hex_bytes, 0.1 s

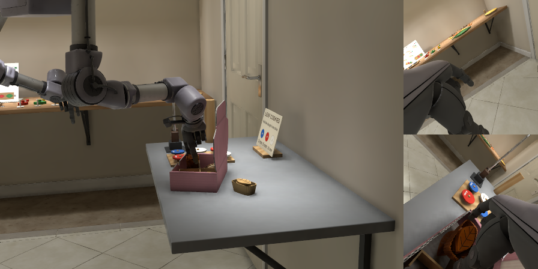R -38 398 1498, 16 99 6, -16 -4 99, 51, tips 15 2 125, 25 93 125, 5 43 69, -11 41 61, -27 38 55. L -559 356 2035, 9 98 16, 12 15 -98, 55, tips 15 1 125, 25 -94 126, 5 -44 74, -11 -40 66, -27 -38 59. Base. Camera 1247, -1 21 98, 100 3 0

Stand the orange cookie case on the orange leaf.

8008128337FC8057E49DF8008008008008008008008008008008008008008008008008008008008008006EA800800800800800800800800800800800800800800800800800800
